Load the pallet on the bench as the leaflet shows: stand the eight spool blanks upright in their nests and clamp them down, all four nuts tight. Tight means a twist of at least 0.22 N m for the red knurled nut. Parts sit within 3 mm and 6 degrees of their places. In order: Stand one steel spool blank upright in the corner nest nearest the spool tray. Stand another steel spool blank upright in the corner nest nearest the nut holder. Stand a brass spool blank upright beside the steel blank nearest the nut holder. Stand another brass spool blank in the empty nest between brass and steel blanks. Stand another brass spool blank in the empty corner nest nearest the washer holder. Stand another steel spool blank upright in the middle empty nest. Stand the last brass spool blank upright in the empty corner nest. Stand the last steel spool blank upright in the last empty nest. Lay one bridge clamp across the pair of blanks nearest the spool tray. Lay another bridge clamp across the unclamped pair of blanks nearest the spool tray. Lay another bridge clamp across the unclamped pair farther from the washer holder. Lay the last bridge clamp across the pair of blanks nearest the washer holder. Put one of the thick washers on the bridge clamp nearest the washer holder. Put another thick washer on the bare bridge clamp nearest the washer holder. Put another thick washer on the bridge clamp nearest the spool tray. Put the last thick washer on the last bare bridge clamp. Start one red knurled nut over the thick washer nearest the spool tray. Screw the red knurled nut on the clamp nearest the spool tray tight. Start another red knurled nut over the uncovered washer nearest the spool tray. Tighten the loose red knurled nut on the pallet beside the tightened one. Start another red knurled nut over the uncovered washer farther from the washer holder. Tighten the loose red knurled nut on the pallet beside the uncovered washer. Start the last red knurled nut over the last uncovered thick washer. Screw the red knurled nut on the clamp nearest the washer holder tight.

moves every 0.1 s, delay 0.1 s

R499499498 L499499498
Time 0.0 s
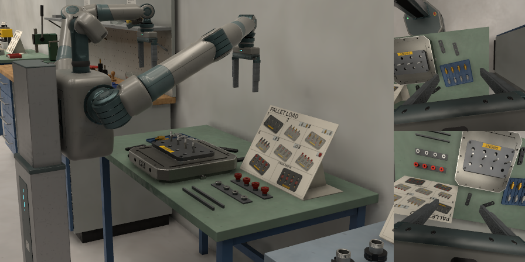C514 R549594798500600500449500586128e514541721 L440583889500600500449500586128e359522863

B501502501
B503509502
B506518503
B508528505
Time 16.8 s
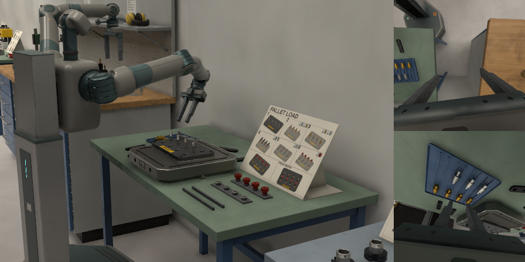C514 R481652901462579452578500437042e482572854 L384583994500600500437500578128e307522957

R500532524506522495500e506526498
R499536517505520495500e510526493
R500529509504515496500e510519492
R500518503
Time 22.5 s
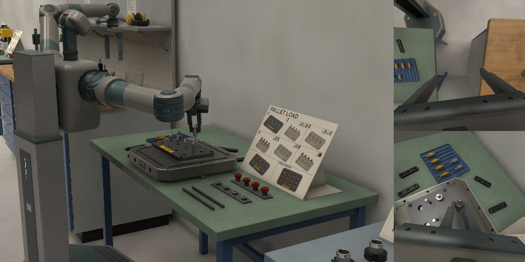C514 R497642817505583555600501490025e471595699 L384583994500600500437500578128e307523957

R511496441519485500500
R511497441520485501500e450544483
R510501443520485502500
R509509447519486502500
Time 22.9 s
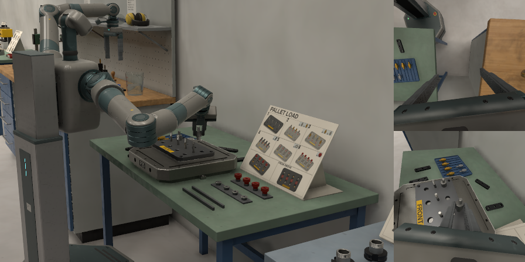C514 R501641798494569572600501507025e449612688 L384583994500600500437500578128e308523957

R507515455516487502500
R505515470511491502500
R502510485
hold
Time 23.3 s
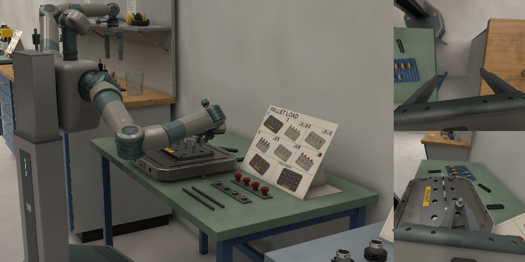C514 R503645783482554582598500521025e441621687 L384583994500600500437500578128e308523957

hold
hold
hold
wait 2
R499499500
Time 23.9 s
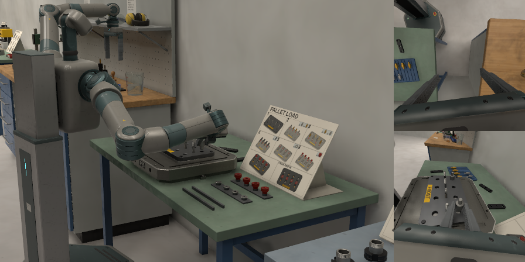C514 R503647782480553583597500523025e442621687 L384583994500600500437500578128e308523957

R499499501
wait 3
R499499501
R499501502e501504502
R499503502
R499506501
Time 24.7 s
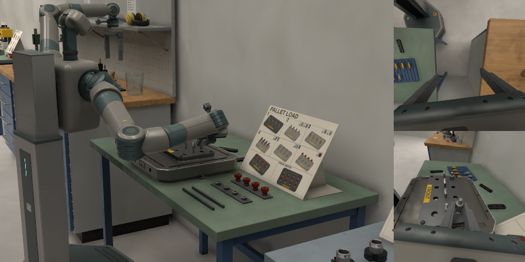C514 R504647783480553583597500523025e442621687 L384583994500600500437500578128e308522957

R499508500
R498510500
R499511500
R499511500
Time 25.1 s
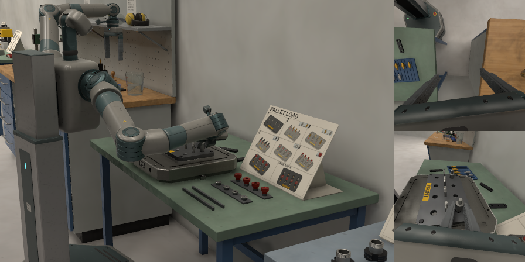C514 R504650783480553583597500523025e442622688 L384583994500600500437500578128e308522957

hold
hold
R498500500
hold
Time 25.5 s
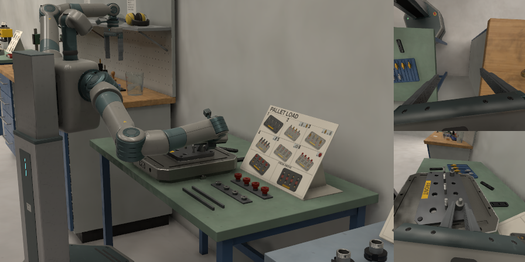C514 R504653783480553583597500523025e442622688 L384583994500600500437500578128e308522957

hold
R498499501500500500511
hold
hold
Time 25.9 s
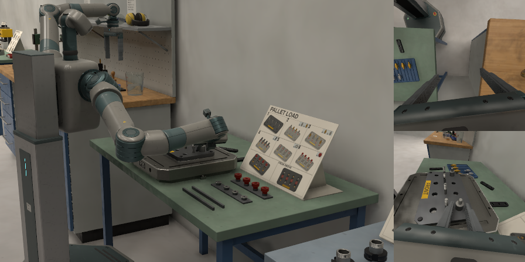C514 R503653783481553583597500523036e441622688 L384583994500600500437500578128e308522957

hold
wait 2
R499488501498501499500
R498477503496503499500e501493498
R495469512491506497500e502487496
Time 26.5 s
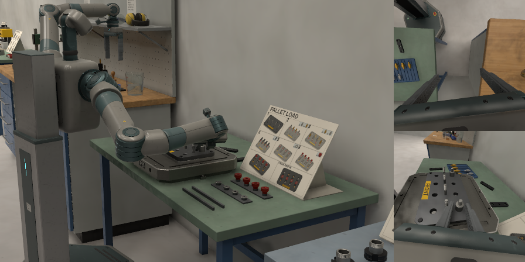C514 R503651783481554582597500522036e441622688 L384583994500600500437500578128e308522957

R490468523486510497500e507481497
R486471533482512497500e516473499
R484474540480513497500e527466503
R483479543480514498500e537462509
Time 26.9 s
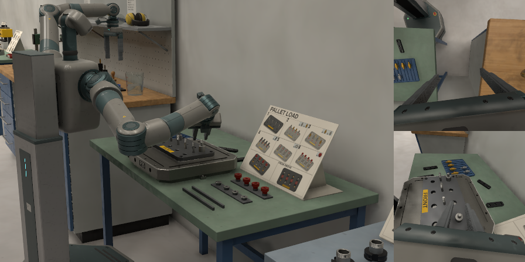C514 R501642790491567574599501512036e443617687 L384583994500600500437500578128e308522957

R482482545480514498500e549457518
R481486546480514499500
R481488547480514500503
R481490547480514501500
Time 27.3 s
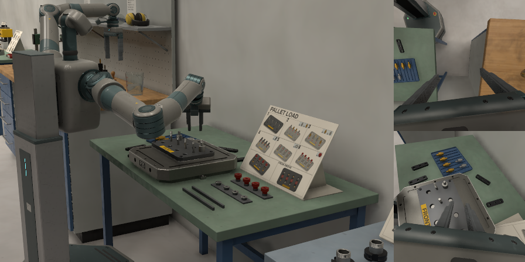C514 R496637805502583556600500497036e457603691 L384583994500600500437500578128e308522957

R481491547480515502500
R481493547480515503500
R481494548480514503500e567433591
R480496548480514504500e558435600
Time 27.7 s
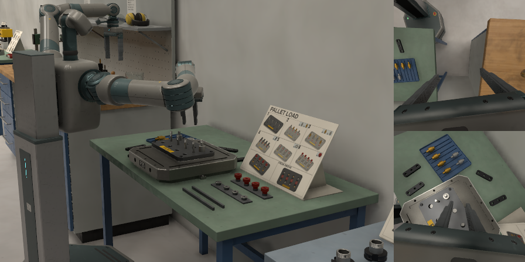C514 R490634820507593535598501480039e482584709 L384583994500600500437500578128e308522957

R481497547479514505500e547437605
R481499547480514506500
R481500547480514506503
R480503547481514507500
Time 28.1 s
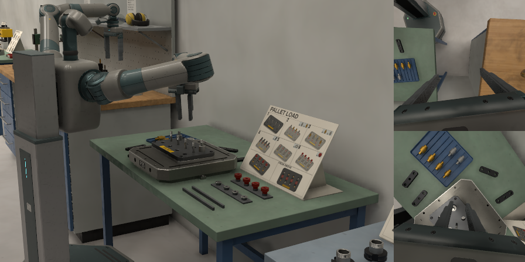C514 R485634836504599512594500465040e499563741 L384583994500600500437500578128e308522957

R480504547481514508500
R481506547481514509500
R481508547482514510500e501493592
R481511546482514511500e497501587
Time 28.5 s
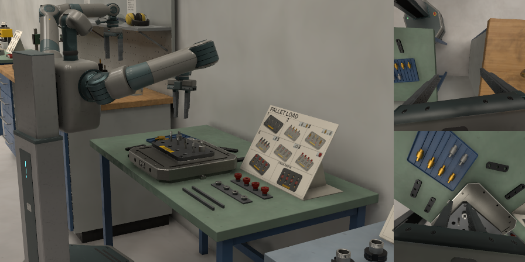C514 R480635852494599490587500451042e505554773 L384583994500600500437500578128e307522957

R481513545483514511500
R482517544484514512500
R483520543484514512500
R484524540485514513500
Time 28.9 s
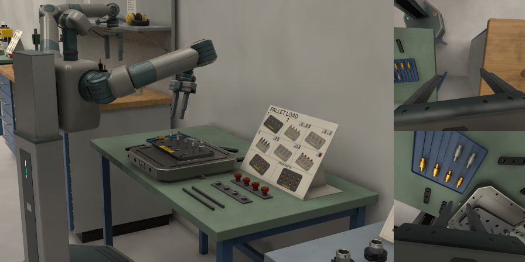C514 R474640867478594473578500438042e504556800 L384583994500600500437500578128e307523957

R485529537485514514500
R487534532486514514500
R489540527486514515500
R492545519487513515500
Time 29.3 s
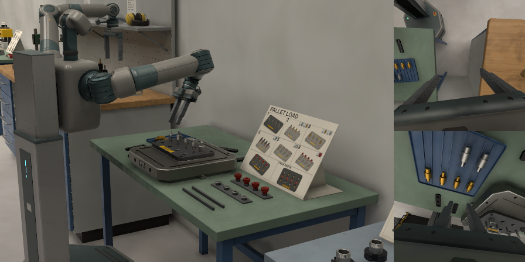C514 R470649879459583463567500426042e502568820 L384583994500600500437500578128e307523957

R495547512489512514500
R497537506493509509500
R498522502496505505500
R499509500
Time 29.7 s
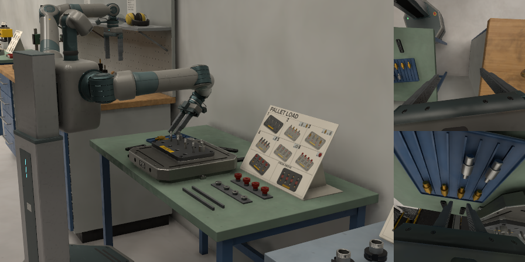C514 R469663884443571459558500418042e500585830 L384583994500600500437500578128e307523957

hold
hold
hold
hold
hold
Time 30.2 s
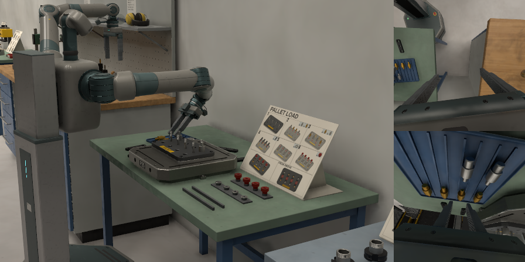C514 R468665884442570459557500418042e500587831 L384583994500600500437500578128e307523957

R500499497
hold
hold
hold
hold
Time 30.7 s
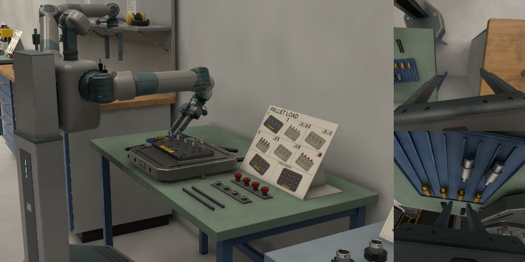C514 R468665883442571459557500418042e500587831 L384583994500600500437500578128e307523957

R501507497
R501514496
R501518496
R500518497
R500517498
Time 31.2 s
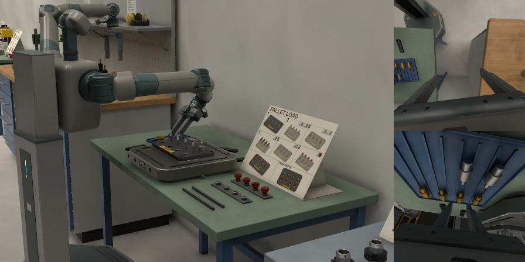C514 R469668883442570459557500418042e500589831 L384583994500600500437500578128e307523957

R500515498e497507504
R500510498
hold
hold
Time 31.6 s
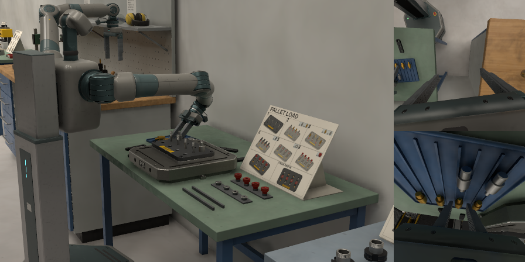C514 R469673882442570459557500418042e499592831 L384583994500600500437500578128e307523957

hold
R499500499501500500460
R499499499501500500460
R500499499500500500464
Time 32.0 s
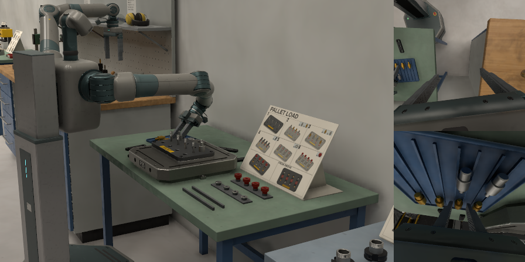C514 R469674882442571460557500418037e499592831 L384583994500600500437500578128e307523957

hold
hold
hold
R500489498501499498500
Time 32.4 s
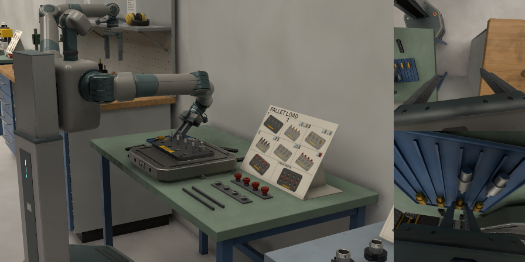C514 R469674883442570460557500418025e499592832 L384583994500600500437500578128e307523957

R500477497503497496500
R501465495506493493500
R502458491509490490500
R504457485511487488500
